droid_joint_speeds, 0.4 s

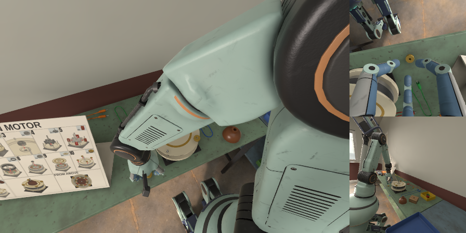R joints -40 3 136 -14 34 4, 224 202 66, 0 -1 -100, 67 74 0, 40, tips 0 -28 147, 24 14 146, -24 14 146. Torso joints 163. Base. Head -25 55. Camera 46 180 623, 52 -24 -82, -42 -91 0

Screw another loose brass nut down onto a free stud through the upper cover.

[-0.02, 0.08, -0.01, 0.00, -0.06, -0.28, 0.72, 0.000, 0.000, 0.000, 0.000, 0.000, 0.000, 0.000, 0.000, 0.000, 0.000, 0.000, 0.000, 0.000, 0.00, 0.00]
